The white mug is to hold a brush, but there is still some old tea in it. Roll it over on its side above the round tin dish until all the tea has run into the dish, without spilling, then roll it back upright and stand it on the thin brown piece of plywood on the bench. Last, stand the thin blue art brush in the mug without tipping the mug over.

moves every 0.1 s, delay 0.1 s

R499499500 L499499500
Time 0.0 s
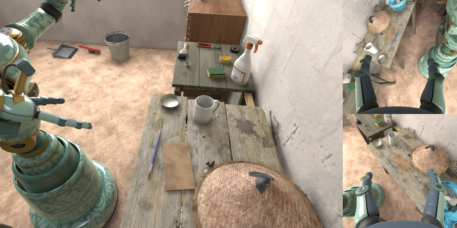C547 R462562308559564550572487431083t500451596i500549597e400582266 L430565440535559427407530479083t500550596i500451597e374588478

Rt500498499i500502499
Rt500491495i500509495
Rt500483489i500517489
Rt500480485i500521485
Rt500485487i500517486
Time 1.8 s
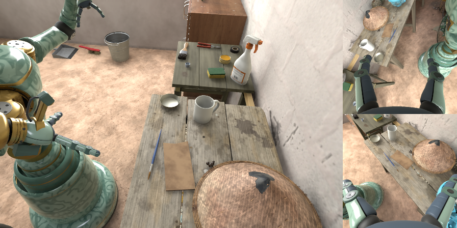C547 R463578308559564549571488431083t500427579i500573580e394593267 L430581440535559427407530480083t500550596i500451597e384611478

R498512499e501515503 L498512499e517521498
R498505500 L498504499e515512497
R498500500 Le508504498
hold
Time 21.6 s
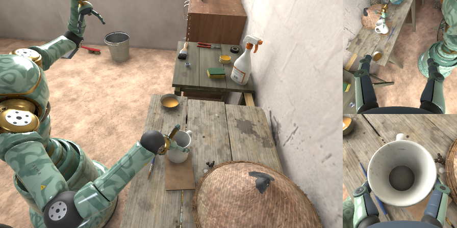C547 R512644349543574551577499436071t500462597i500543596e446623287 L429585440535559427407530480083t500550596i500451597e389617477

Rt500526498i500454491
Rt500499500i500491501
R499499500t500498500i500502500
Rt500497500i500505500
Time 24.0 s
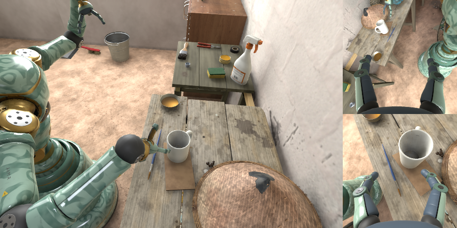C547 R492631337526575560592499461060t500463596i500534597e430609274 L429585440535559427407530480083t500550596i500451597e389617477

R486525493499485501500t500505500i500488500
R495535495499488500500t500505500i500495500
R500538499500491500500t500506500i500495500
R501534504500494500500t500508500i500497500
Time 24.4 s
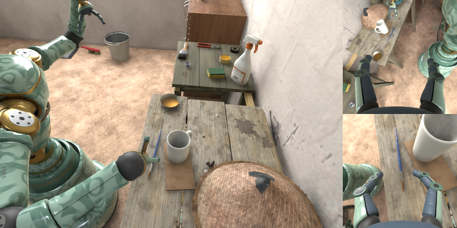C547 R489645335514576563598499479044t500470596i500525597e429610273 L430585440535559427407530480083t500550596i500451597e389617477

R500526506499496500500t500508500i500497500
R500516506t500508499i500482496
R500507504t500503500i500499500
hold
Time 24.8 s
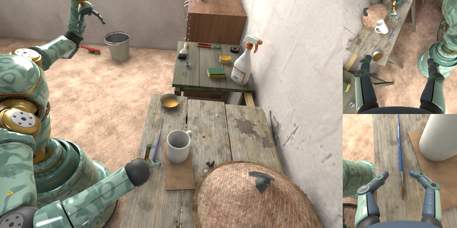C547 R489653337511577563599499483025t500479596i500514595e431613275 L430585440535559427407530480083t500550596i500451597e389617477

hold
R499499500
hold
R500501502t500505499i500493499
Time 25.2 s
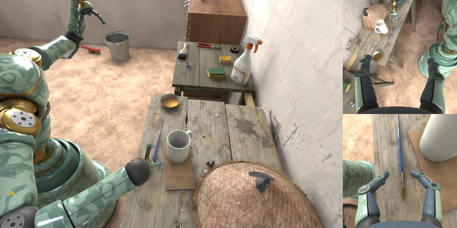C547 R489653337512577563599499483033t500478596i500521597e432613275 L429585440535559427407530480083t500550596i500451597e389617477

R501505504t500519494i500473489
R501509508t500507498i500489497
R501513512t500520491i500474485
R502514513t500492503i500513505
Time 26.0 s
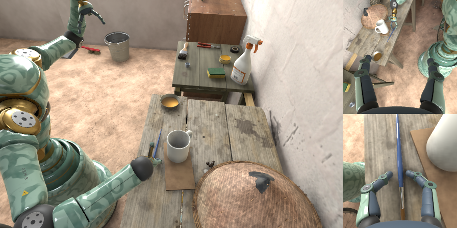C547 R491661344511577563599499483023t500483596i500516597e436620278 L429585440535559427407530480083t500550596i500451597e389617477

hold
hold
Rt500504500i500495500
hold
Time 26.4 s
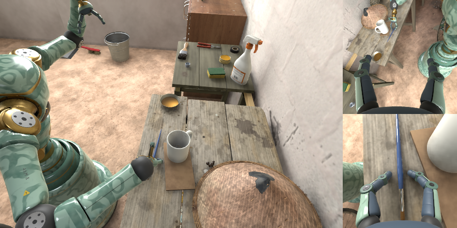C547 R491661344512577563599499483023t500483596i500517597e436620278 L429585440535559427407530480083t500550596i500451597e389617477

Rt500504500
Rt500505500i500495500
Ri500495500
Rt500505500i500495500
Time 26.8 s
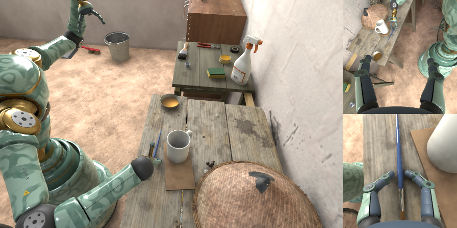C547 R491661344512577563599499483012t500488596i500511597e436620278 L429585440535559427407530480083t500550596i500451597e389617477

Rt500505500i500495500
Rt500505500i500495500
Rt500505500i500494500
Rt500504498i500493497
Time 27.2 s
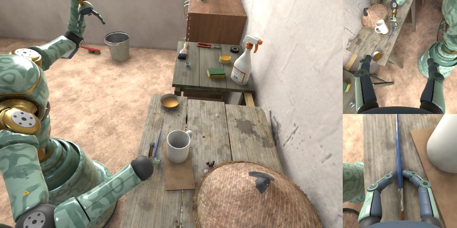C547 R491661344512577563599499483006t500491597i500508598e436620278 L429585440535559427407530480083t500550596i500451597e389617477

Rt500507496i500488494
hold
R499499500t500507497i500491496
R499497500t500506498i500493497
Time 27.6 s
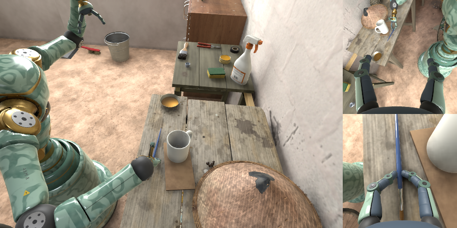C547 R491661344511577563599499483004t500492596i500507597e436620278 L430585440535559427407530480083t500550596i500451597e389617477

R499493500
R499483500500499499500
R500472499499497498500i500492497
R503463498495494494500e505492502
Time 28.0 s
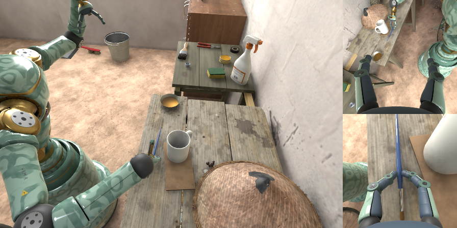C547 R491654344511577563599498485005t500492596i500507597e436618278 L429585440535559427407530480083t500550596i500451597e389617477

R505457498491491490500
R508453497488487486500
R510453496486484484500
R510454495485484483500
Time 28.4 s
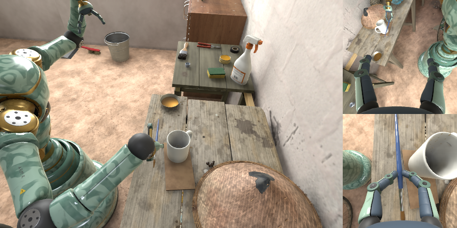C547 R495635343517584552597477506005t500492596i500507597e441616281 L429585440535559427407530480083t500550596i500451597e389617477

R510455495485484482500
R511459495485484482500
R512465494485484483500
R514471494484484483500
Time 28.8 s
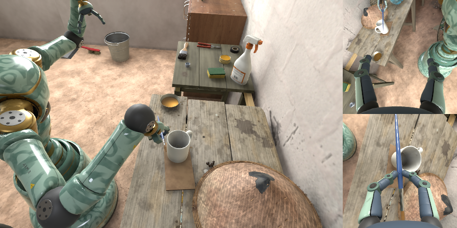C547 R500617340529588538583457536005t500492596i500507597e448613287 L430585440535559427407530480083t500550596i500451597e389617477

R516476493485484483500
R516478493485483483500
R516478493485483482500
R516479492485484482500
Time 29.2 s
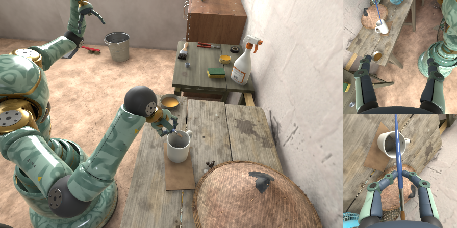C547 R508607337544585527558450565005t500492596i500507597e452609292 L429585440535559427407530480083t500550596i500451597e389617477

R516481492485485483500e503491504
R515487492487486485500
R514493493489488487500
R510498495492491491500
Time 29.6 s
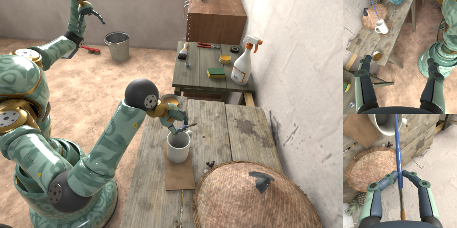C547 R515602334558578522530454584005t500492596i500507597e452607292 L429585440535559427407530480083t500550596i500451597e389617477

R506501497495495495500
R502501498498498497500
hold
R499500500
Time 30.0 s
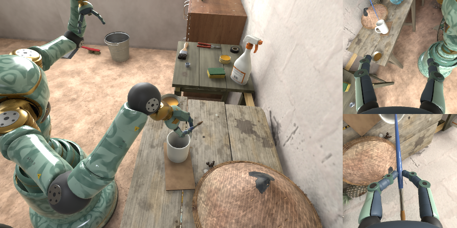C547 R517602333562576521524457587005t500492596i500507597e452608292 L429585440535559427407530480083t500550596i500451597e389617477

hold
hold
hold
R498503501
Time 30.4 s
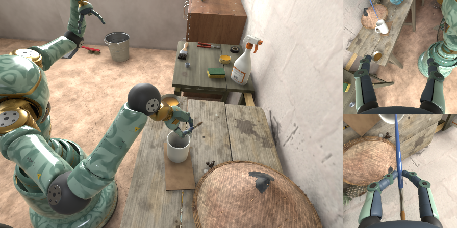C547 R517602333562576521524456587005t500492596i500507597e452608292 L429585440535559427407530480083t500550596i500451597e389617477

R498509502
R498516503
R497523505
R496527506
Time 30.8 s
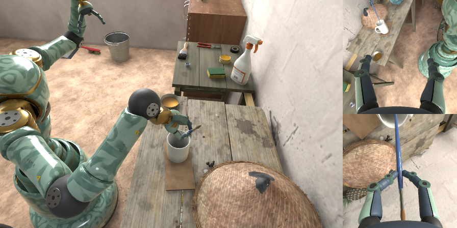C547 R517609334562576521524456587005t500492596i500507597e450610290 L429585440535559427407530480083t500550596i500451597e389617477

R497529506
R497528506
R497526506
R497522504
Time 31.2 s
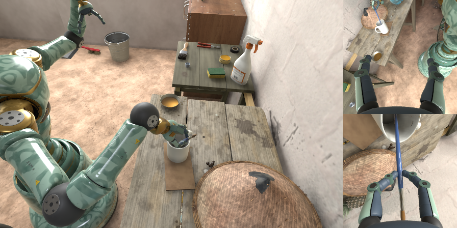C547 R516622337562576521524456587005t500492596i500507597e448614287 L429585440535559427407530480083t500550596i500451597e389617477

R497517503
R498512503
R499508502
R499505501
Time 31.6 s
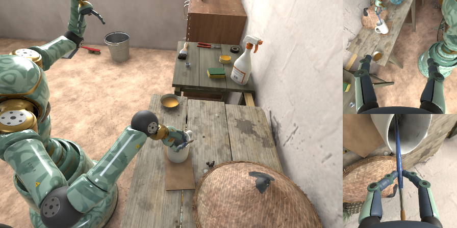C547 R516628338562576521524456587005t500492596i500507597e447616286 L429585440535559427407530480083t500550596i500451597e389617477

R498503500
hold
R499500500
hold
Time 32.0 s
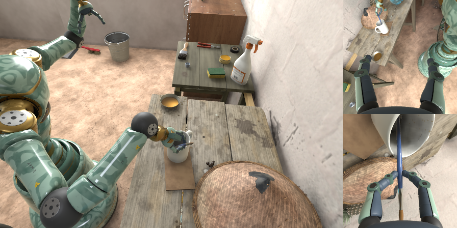C547 R515629338562576521524456587005t500492596i500507597e447616286 L429585440535559427407530480083t500550596i500451597e389617477

hold
Rt500504499i500493497
Rt500501499i500498499
Rt500499500i500501500
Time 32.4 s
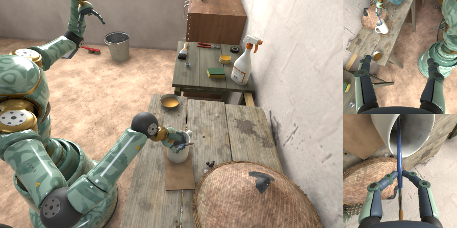C547 R515629338562576521524456587006t500491597i500508597e447616286 L429585440535559427407530480083t500550596i500451597e389617477

Rt500497500i500503500
Rt500495500i500505500
Rt500484499i500516499
Rt500486500
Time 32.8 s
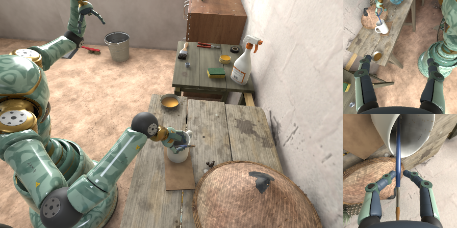C547 R515629338562576521524456587017t500485597i500513597e447616286 L429585440535559427407530480083t500550596i500451597e389617477

Rt500490500
Ri500505500
hold
R498498500t500494500i500506500
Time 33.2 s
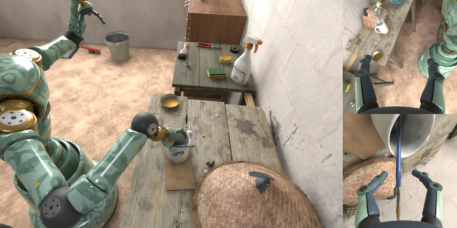C547 R515629338562576521524456587038t500475597i500524597e447616286 L429585440535559427407530480083t500550596i500451597e389617477

R496495499t500485500i500515500
R492490497
R487483495
R483477495
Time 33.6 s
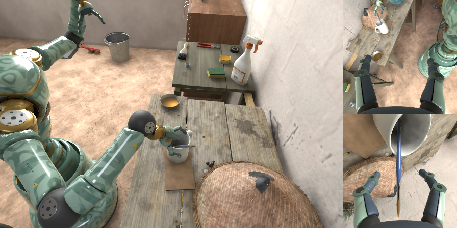C547 R512625337562576521524456587066t500461597i500538597e445615285 L429585440535559427407530480083t500550596i500451597e389617477

R481471494
R480468494
R480466494
R482467494
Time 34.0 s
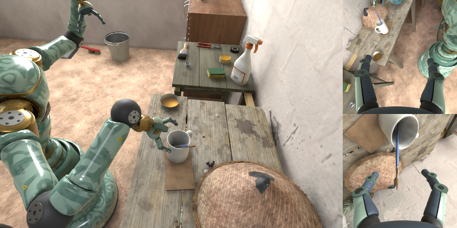C547 R504612335562576521524456587068t500460597i500539597e443611283 L429585440535559427407530480083t500550596i500451597e389617477

R486474495
R490483497
R495491499
hold
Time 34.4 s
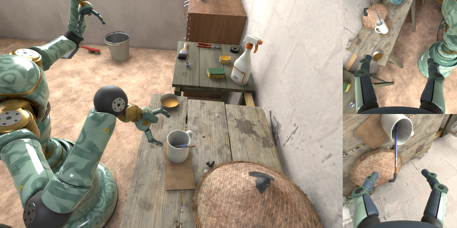C547 R500604333562576521524456587068t500460597i500539597e444609283 L429585440535559427407530480083t500550596i500451597e389617477

hold
hold
hold
hold
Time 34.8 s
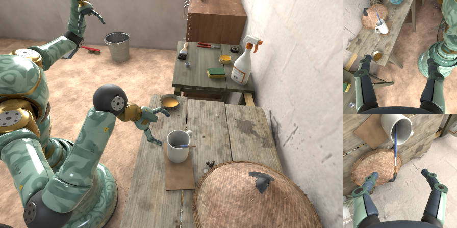C547 R500604333562576521524456587068t500460597i500539597e444609283 L429585440535559427407530480083t500550596i500451597e389617477

hold
hold
hold
hold
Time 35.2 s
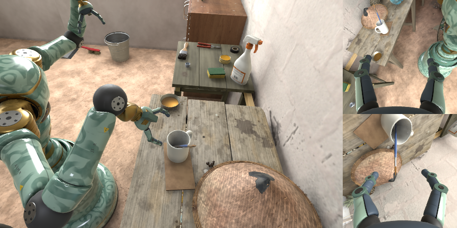C547 R500604333562576521524456587068t500460597i500539597e444609283 L429585440535559427407530480083t500550596i500451597e389617477

hold
hold
hold
hold
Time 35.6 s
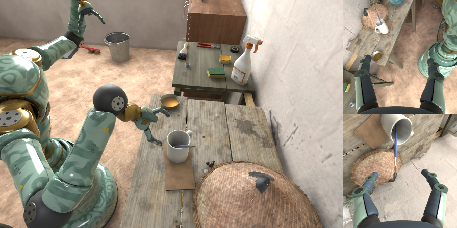C547 R500604333562576521524456587068t500460597i500539597e444609283 L429585440535559427407530480083t500550596i500451597e389617477

hold
hold
hold
hold
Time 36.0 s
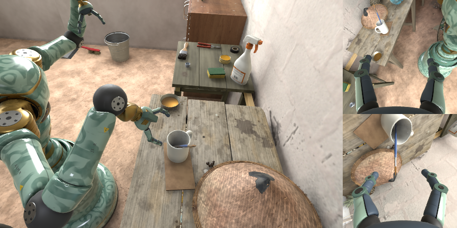C547 R500604333562576521524456587068t500460597i500539597e444609283 L429585440535559427407530480083t500550596i500451597e389617477

done
